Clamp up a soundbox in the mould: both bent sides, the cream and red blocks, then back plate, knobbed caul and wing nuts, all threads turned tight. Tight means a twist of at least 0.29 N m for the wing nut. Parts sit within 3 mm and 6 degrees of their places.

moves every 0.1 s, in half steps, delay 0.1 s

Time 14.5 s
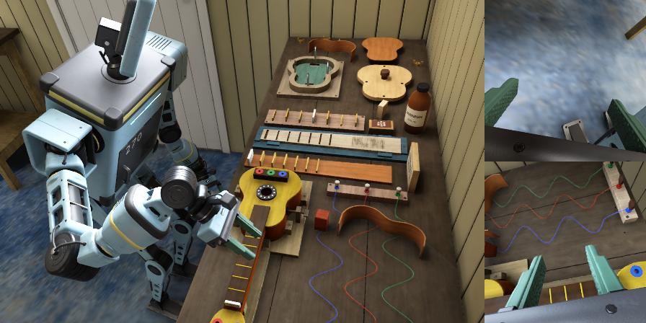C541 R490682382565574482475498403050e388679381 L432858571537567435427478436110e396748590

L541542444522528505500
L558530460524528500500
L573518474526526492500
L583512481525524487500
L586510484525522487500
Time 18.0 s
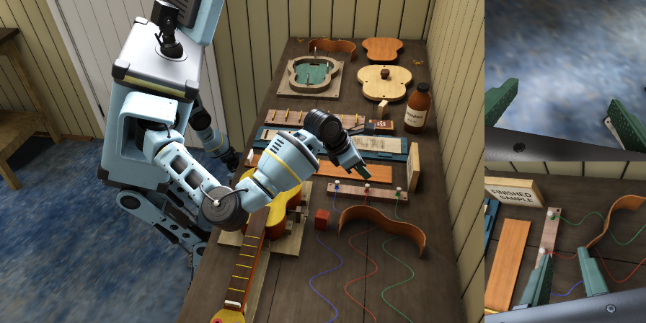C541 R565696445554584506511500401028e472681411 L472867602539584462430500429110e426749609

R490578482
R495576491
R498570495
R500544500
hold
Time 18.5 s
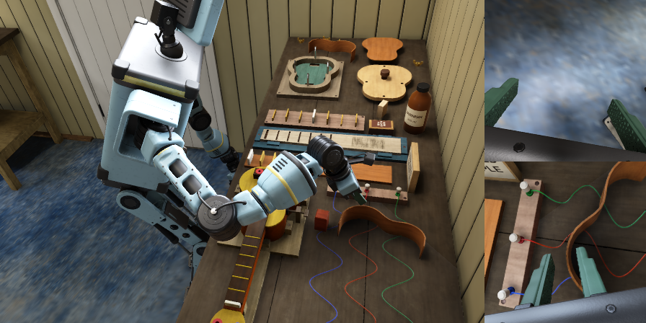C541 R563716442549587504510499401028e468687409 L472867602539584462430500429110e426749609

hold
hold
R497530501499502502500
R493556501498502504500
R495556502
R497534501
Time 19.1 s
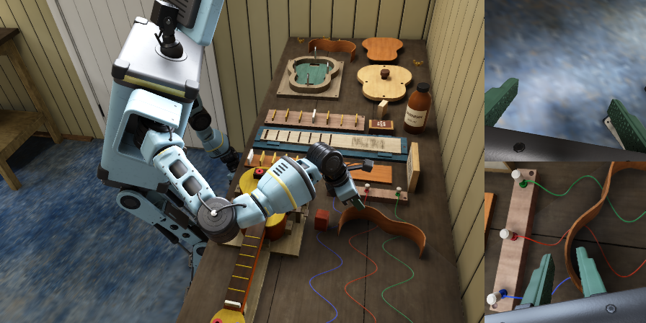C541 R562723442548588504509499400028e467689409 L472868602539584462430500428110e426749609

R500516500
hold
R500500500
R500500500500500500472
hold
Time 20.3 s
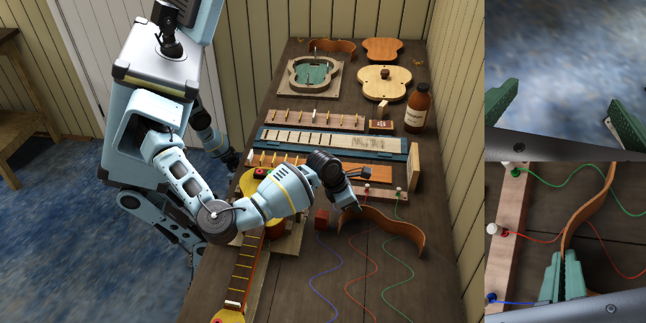C541 R562727442548588504509499400003e466691409 L472867602539584462430500429110e426749609

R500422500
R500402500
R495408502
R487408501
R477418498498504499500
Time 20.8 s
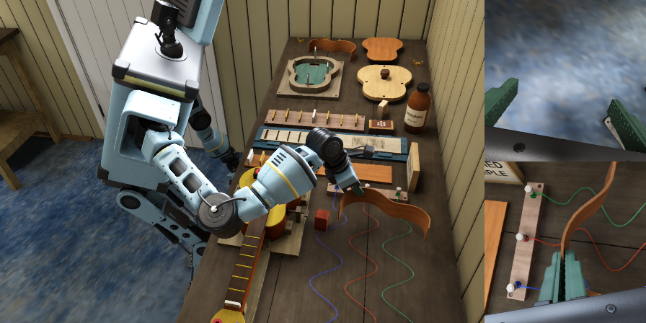C541 R562707442548588504509499400003e469685409 L472867602539584462430500428110e426749609

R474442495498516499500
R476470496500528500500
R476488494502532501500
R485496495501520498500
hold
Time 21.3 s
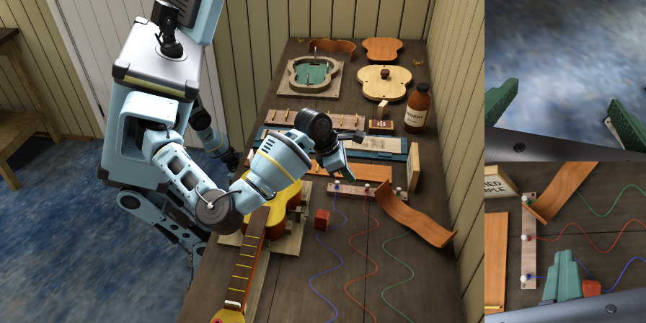C541 R555695441548587494490499400000e469680408 L472867602539584462430500428110e426749609

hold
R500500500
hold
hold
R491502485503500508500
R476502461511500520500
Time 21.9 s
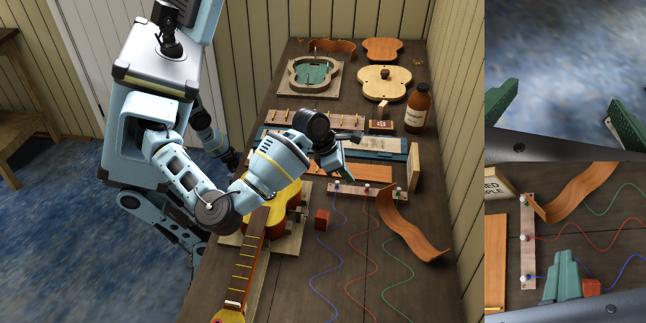C541 R554696441548587494490499401000e468680408 L472867602539584462430500429110e426749609

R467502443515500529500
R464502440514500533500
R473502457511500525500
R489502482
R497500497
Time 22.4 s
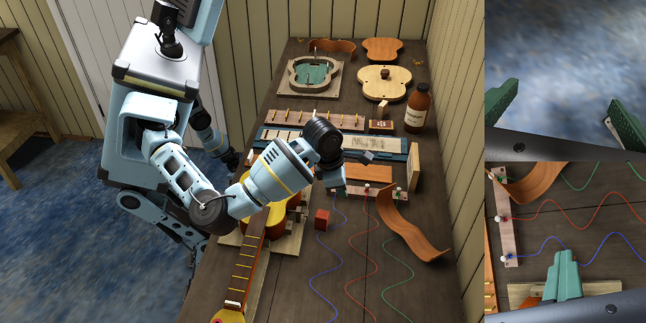C541 R547696428527596504488508401000e466677406 L472867602539584462430500429110e426749609

hold
hold
B499498503
B498494510
B496489521
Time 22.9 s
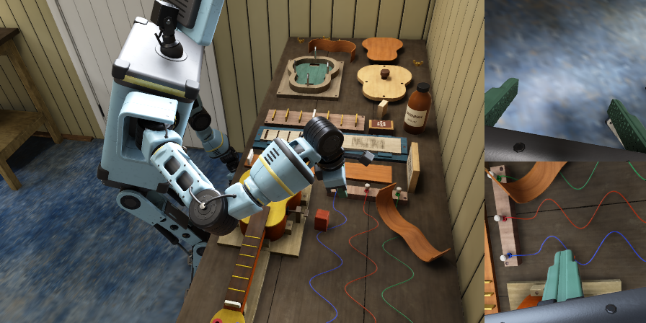C541 R547696429527596504489507401000e466677406 L472868602539584463431500428110e426749609

B494483532
B492477541
B490473550
B489469556
B489466562
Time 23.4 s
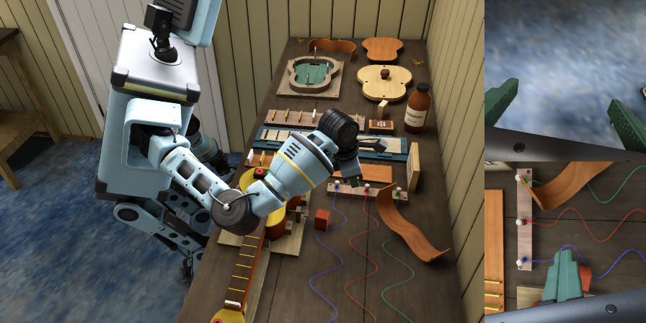C541 R558696439526596508503507400000e479677404 L458867599544584469442500419110e414749601

B489464565
B488463568
B488463568
B488464566
B489466563
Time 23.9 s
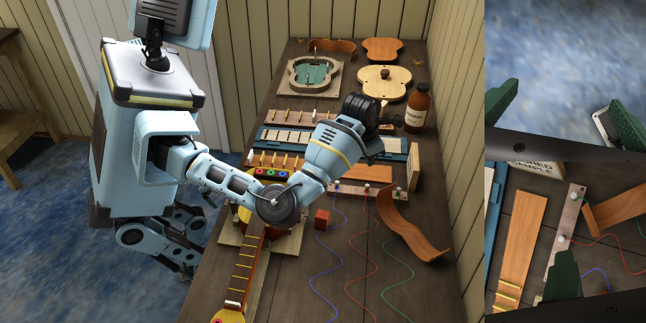C541 R573696459523596514528507404000e504677407 L436867590550584480463500407110e393749581

B489469558
B490472551
B492476543
B494481535
B495487525
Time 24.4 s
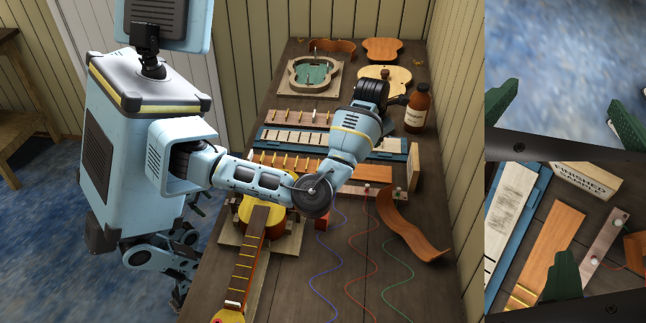C541 R580696478520596518546507411000e525677413 L421867580553584491482500402110e380749561

B497492515
hold
hold
hold
hold
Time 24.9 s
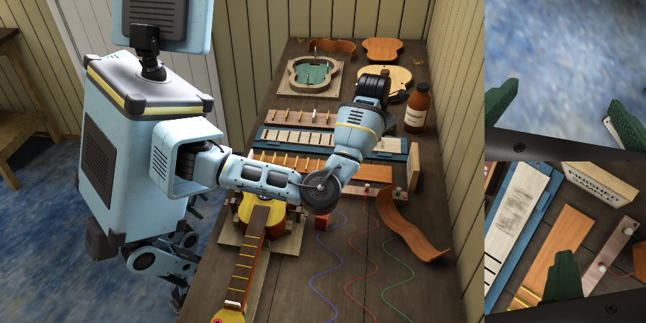C541 R582696482520596519549507413000e529677416 L419867578554584493486500401110e377749556

hold
R503508473499500513510
R508514449495500526512
R510516439494500532500e501482498
R510516439494498532506e503472499
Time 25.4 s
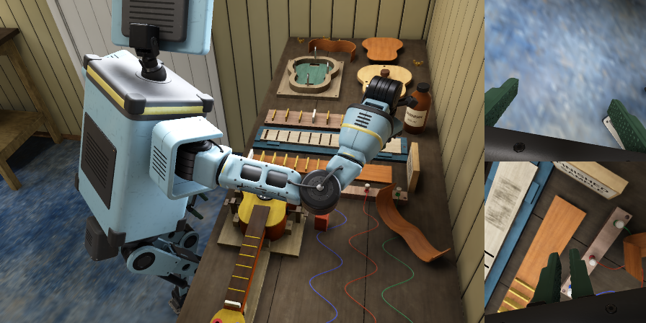C541 R583698475508598517548511413012e529677415 L419867578554584493486500401110e377749556

R508514438492498532500e504470502
R508516438492500532506e504470506
R510516439492500532500e506468516
R511514441493500530506e510472526
R509512451495498526500e510472531
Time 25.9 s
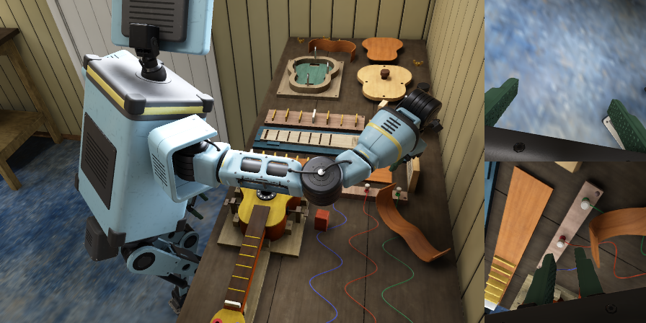C541 R585702458478597511544520412030e530669417 L419867577554584493486500401110e377749556

R506510459496498523500e508466530
R505508460495500520500e508462535
R505504474e504474524
R503502488
hold
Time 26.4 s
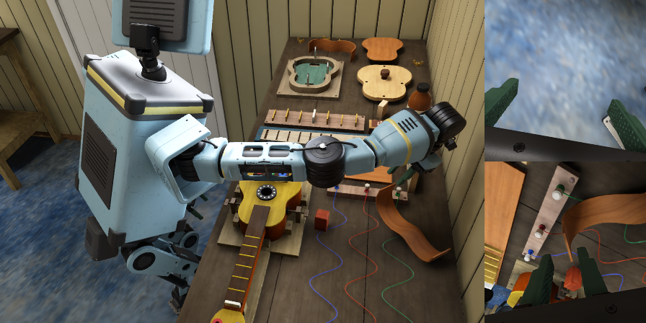C541 R587704448462592508541524412030e533661425 L419867578554584493486500401110e377749556

hold
R498520504499500502500
R497540507498500504500
R496550509
R496546509497500501500
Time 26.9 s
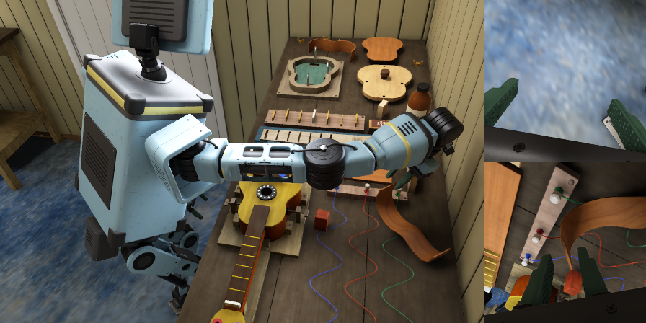C541 R586710449461592507540524412030e533663425 L419867578554584493486500401110e377749556

R497540507
R497532507
R498518504
R499506502
hold
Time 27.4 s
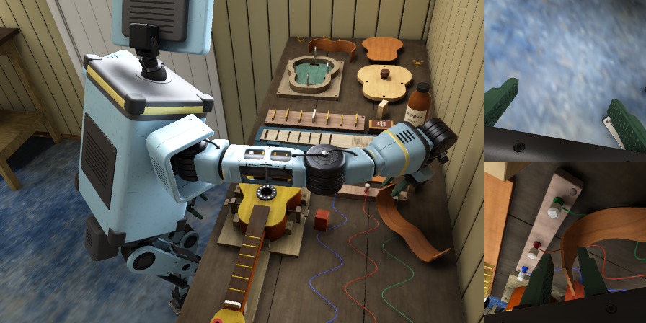C541 R585718451461592506540523411030e533667425 L419867578554584493486500401110e377749556

R500500500500500500470
hold
hold
hold
hold
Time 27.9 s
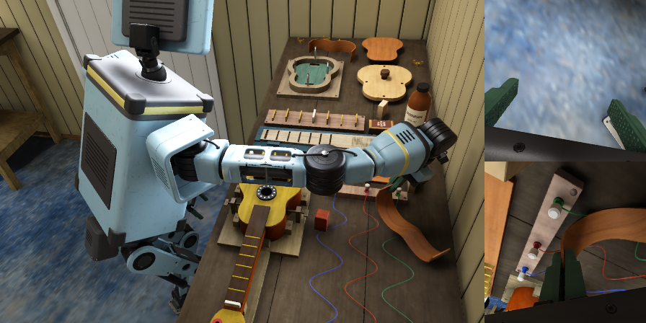C541 R585718451461592506540523411002e533667425 L419867578554584493486500401110e377749556

hold
R500470500
R501442498
R500436491498502495500
R501452483495506491500
R504472477491514485500
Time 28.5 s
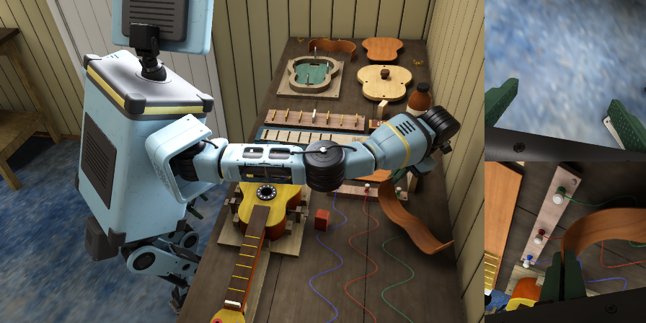C541 R585708450463593505540521411002e533663424 L419867578554584493486500401110e377749556

R505490478488520479500
R505502478487524476500
R507506475487524476500
R506508472487524476500
R507510470486524474500
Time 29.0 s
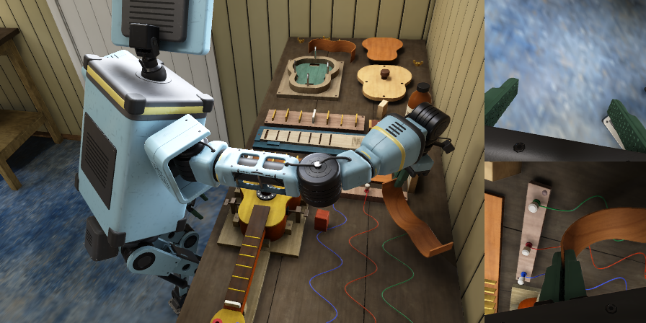C541 R587706443483599500524504403002e528662411 L419867578554584493486500401110e377749556

R507510470486524474500
R505510469485522476500
R506510468485522476500
R506510468485524476500
R505508469485524476500
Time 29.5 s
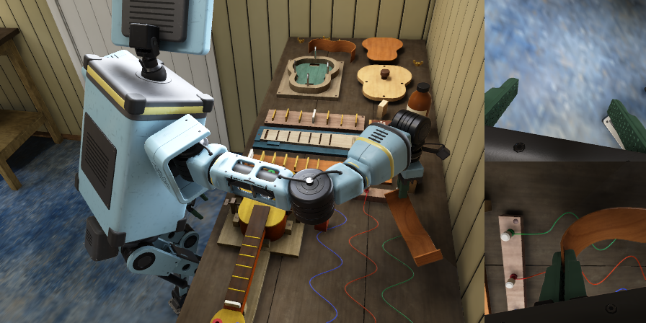C541 R589709435506599487502487401002e522663400 L419867578554584493486500401110e377749556

R505508469485524476500
R506508468485522476500
R506508468485522476500
R506508468486524474500
R505508469487524475500
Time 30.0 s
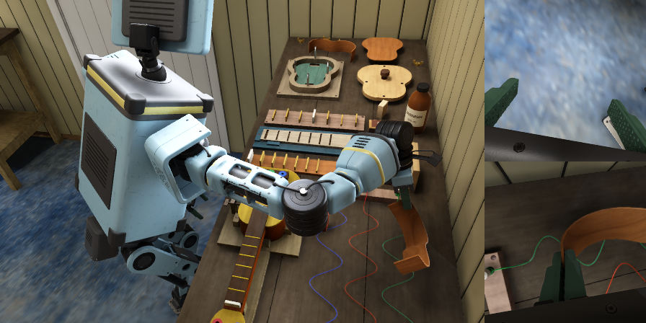C541 R590711426524593471476476406002e518664394 L419867578554584493486500401110e377749556

R503506469485524476500
R502506466485524476500
R504506467485522476500
R502506466485522476500
R501506468485524476500
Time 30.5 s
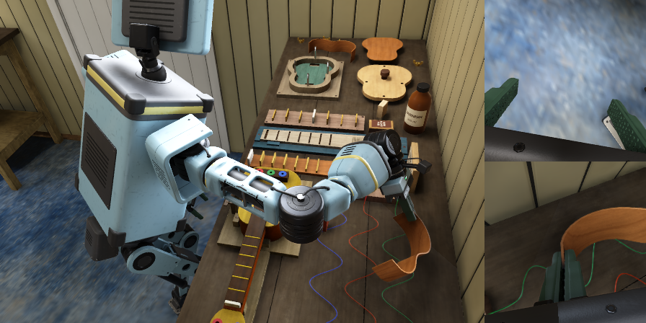C541 R591712418536580453451473417002e515666390 L419867578554584493486500401110e377749556

R501504468485524476500
R501504468485524476500
R501506468485524476500
R501506468485522476500
R501504468485522476500
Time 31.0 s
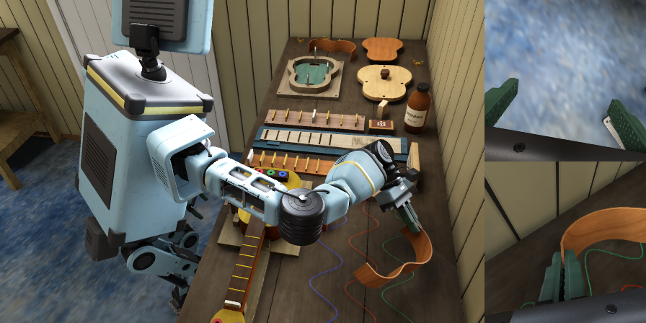C541 R592714409541563434428478434002e515668390 L419867578554584493486500401110e377749556

R499504469485524476500e507500508
R499504469485524476500
R501502470485524476500
R497504468485524476500
R498504471485522476500
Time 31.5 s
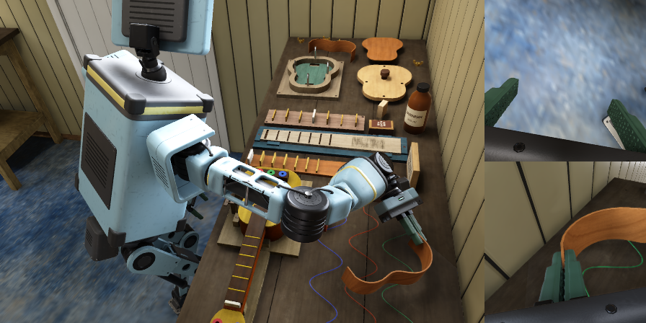C541 R592715400537544418412489454002e517669393 L419867578554584493486500401110e377749556

R497504472487520476500
R498502481491514485500
hold
hold
R502526501
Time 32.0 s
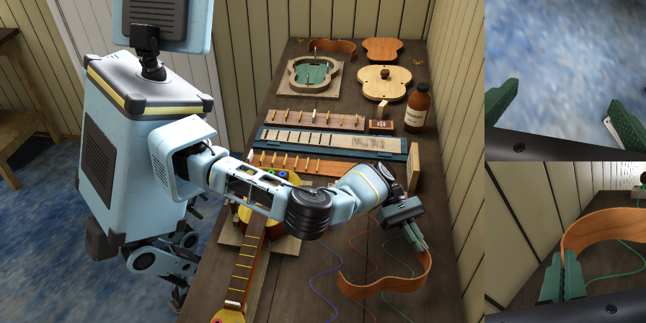C541 R591715395532532411406499466002e519671396 L419867578554584493486500401110e377749556

R503548499
R503550499
R502536501
R500526500
R500518500
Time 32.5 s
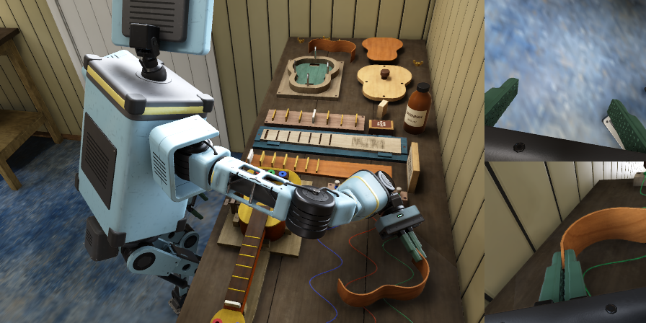C541 R592725395532532411406498466002e521674399 L419867578554584493486500401110e377749556

R500508500
hold
hold
R500508500502500501526
hold
hold
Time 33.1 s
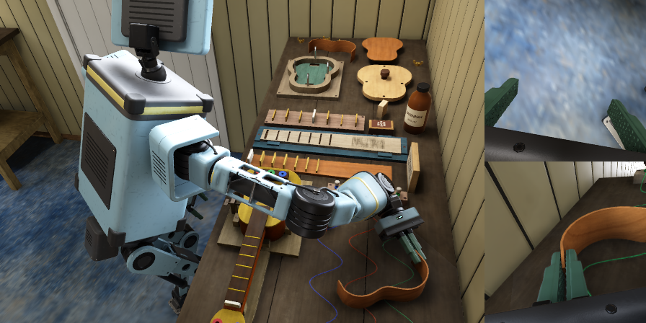C541 R592727395532533411406498466012e521674399 L419868578554584493486500401110e377749556

hold
hold
hold
R500460500
R499426497499498502500
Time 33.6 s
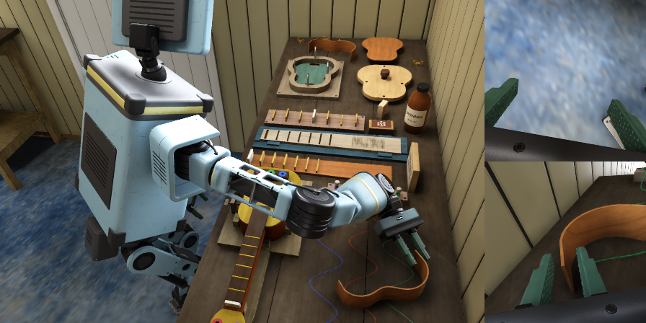C541 R592727395532533411406498466028e521675399 L419867578554584493486500401110e377749556

R497428492503492503500
R494454484505484509500
R497476483508476512500
R496492485509470515500
R494500484510468518500
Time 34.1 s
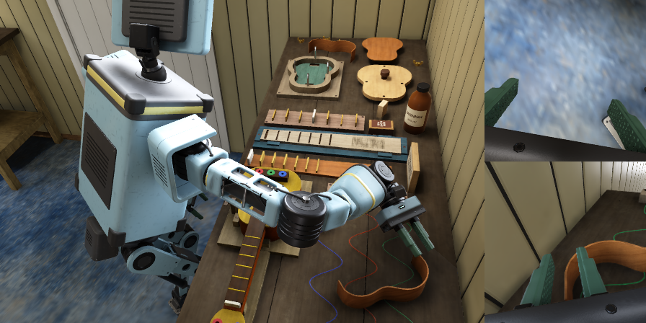C541 R591713393539538416411494455028e514670389 L419867578554584493486500401110e377749556

R495504482510468518500
R493504481510468516500
R493504481510468516500
R491504481510466518500e443500457
R490504482510466518500e442504463 Le500500500
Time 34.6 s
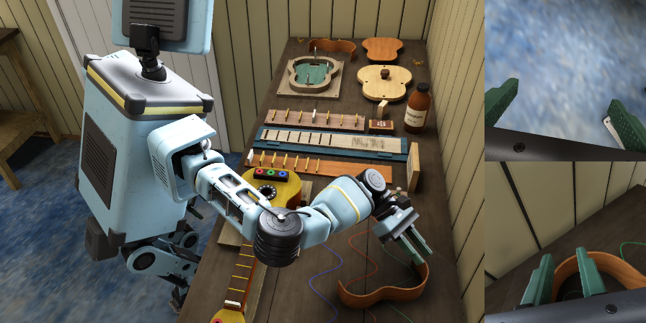C541 R589714388555552435429487430028e501667377 L419867578554584493486500401110e377749556

R490506482512468517500
R492504483512468517500
R490504482510468516500
R488504483510468516500
R488504483510468518500
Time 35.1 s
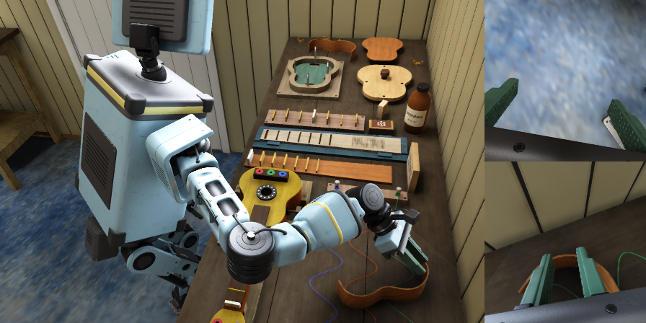C541 R587715383562567458456485411028e486668369 L419867578554584493486500401110e377749556

R490504484510468518500
R490504484510466518500e472504489
R489502482510466516500
R487502481510466516500
R486502483510468518500
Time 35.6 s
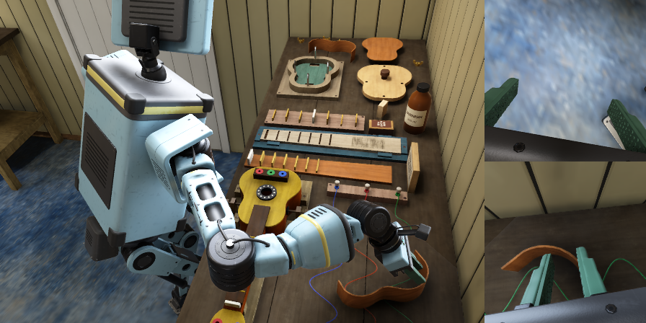C541 R584716379559579484487489401028e478668365 L419867578554584493486500401110e378749557

R485502484510468518500
R487502485510468516500
R491502491507480510500
hold
hold
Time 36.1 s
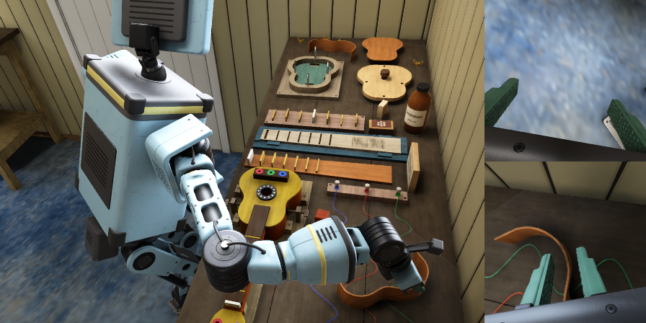C541 R580716375548587505514498401028e476667365 L419867578554584493486500401110e378749557

R500500500
R500506500
R501530498e502508501
R500552500e502510501
R500550500e502508501
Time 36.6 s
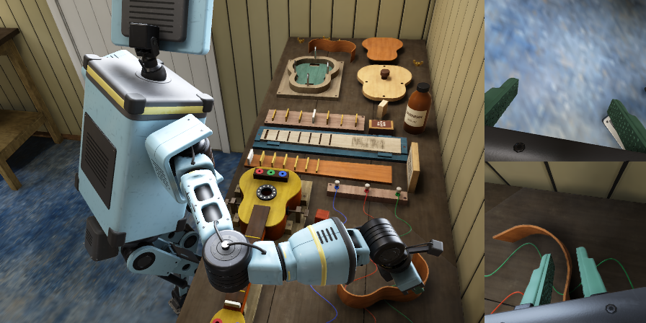C541 R580719375548588505514498401028e477668365 L419867578554584493486500401110e378749556

R498534499
R498516499
hold
hold
R500500500500498500472
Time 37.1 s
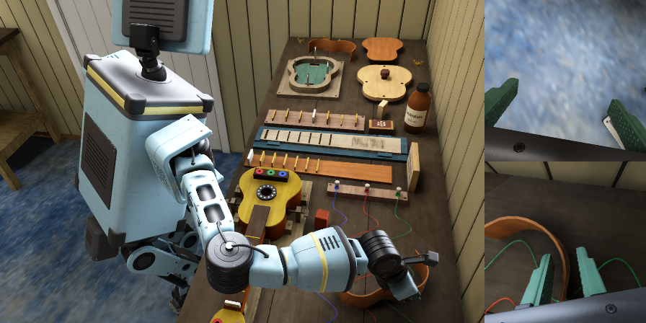C541 R580727374548587505514498401028e477669365 L419867578554584493486500401110e377749556

hold
hold
hold
hold
hold
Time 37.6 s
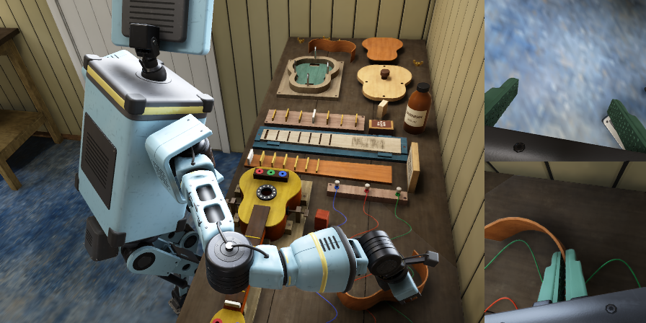C541 R580727374548587505515498401004e477669365 L419867578554584493486500401110e377749556

hold
hold
R500460500
R500420500
R499404502e500494500
R498404504e508496501
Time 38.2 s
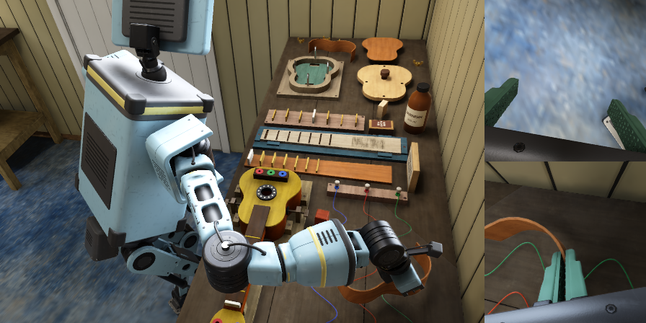C541 R580716374548587505515498401004e476668365 L419867578554584493486500401110e377749556

R499408513e512494503
R493416530499498502500e514492504
R488440560500486500500
R485464587500476500500
R481484601500474500500
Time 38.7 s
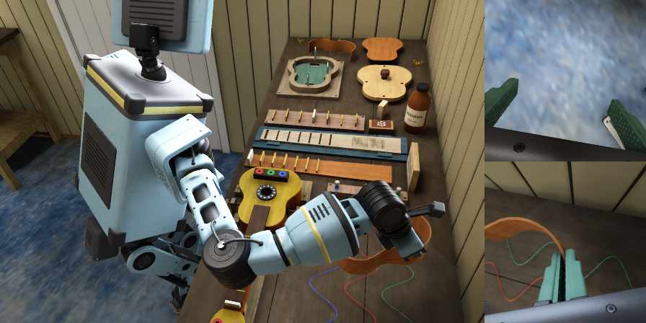C541 R578695384548587508521498402004e478666365 L419867578554584493486500401110e378749557

R479496605500474500500e509502504
R479500605500474500500e515506505
R479500605502474501500e521502507
R479500605502476501500e525498509
R479502605500476500500e530498511 Le497502497
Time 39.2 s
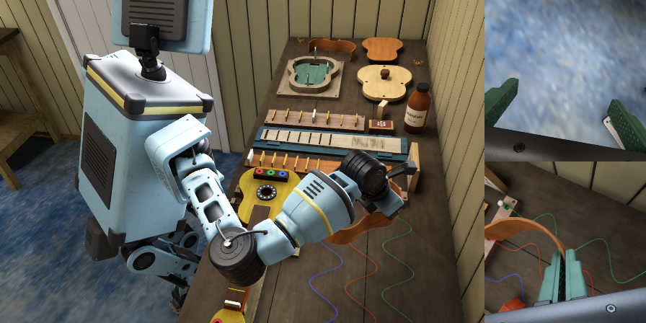C541 R573694412544587519544498410004e482666367 L419867578554584493486500401110e378749556

R479500605500474500500e535498516
R477500604502474501500e538498517
R479500605502476501500
R480500598500476500500
R486500560
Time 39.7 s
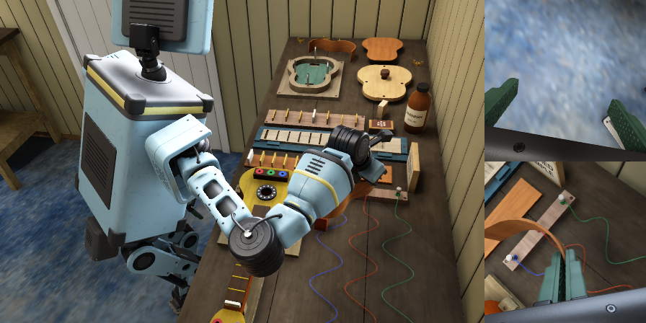C541 R567694440539588529563498422004e491666371 L419867578554584493486500401110e377749556

R495498520
hold
R501500498
R500500500500498500500
R500500500 B502502500
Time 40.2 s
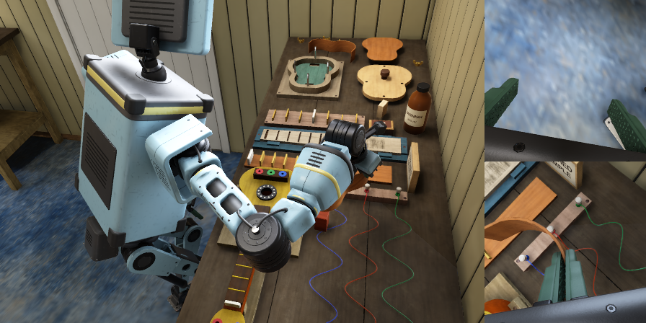C541 R566694445538587531566498425004e495665373 L419867578554584493486500401110e377749556

B504504499
B506507499
B508510499
B511513499
B514516498
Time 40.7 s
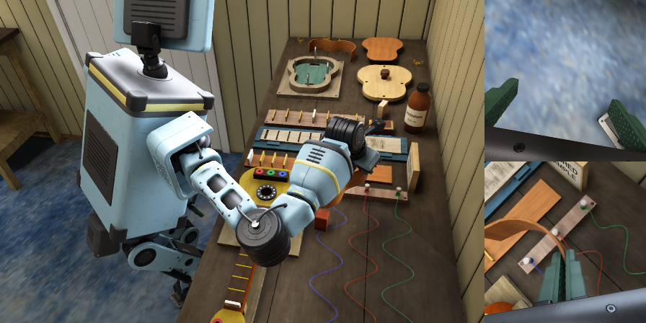C541 R566694449537587531566498425004e495665376 L419867582554584493486500401110e378749560

B516518498
B518520497
B521523497
B523526497
B525528497
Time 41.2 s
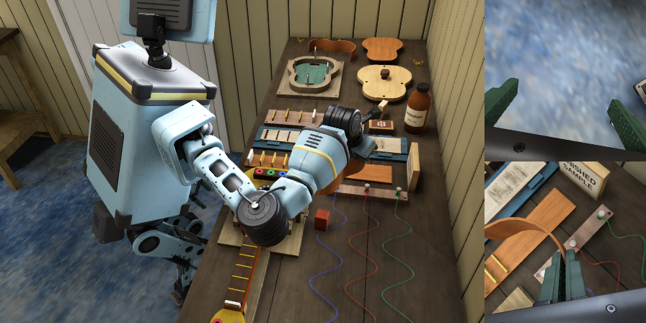C541 R567694462538587531566498425004e495665389 L422867596553584492485500401110e380749573

B526529496
B528531496
B529533496
B531535496
B532536496
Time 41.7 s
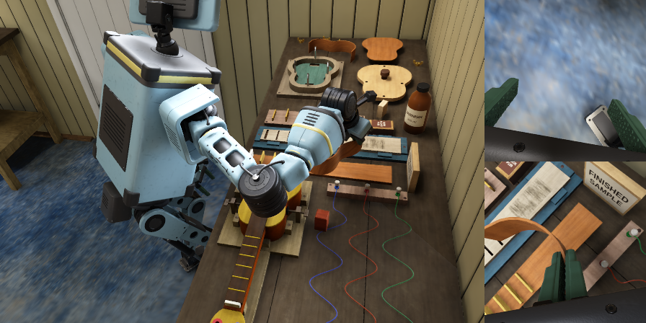C541 R569694482538587530565498424004e496665409 L425867618553584491483500401110e383749595

B533537495
B534539495
B535539495
B535540495
B535540495
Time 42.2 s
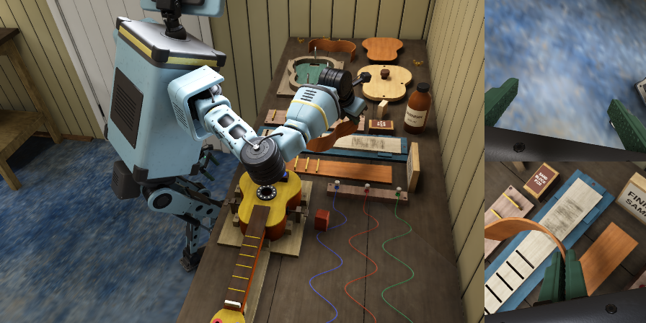C541 R571694507539587529563498423004e497665435 L430867645553584490481500402110e387749623

B536540495
B536540495
B535540495
B535539496
B534538496
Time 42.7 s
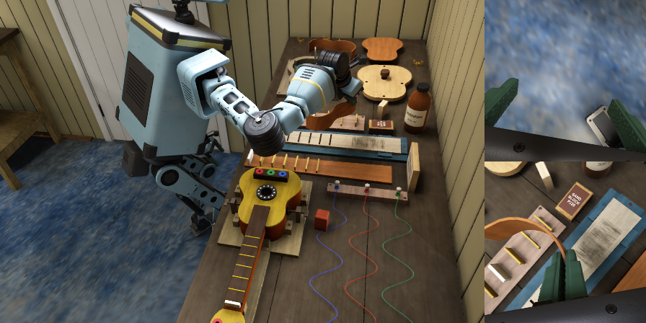C541 R574694532539587528562498421004e499665462 L436868674553584489480500402110e393749652

B533537495
B533537495
B532535496
B530534496
B528532496
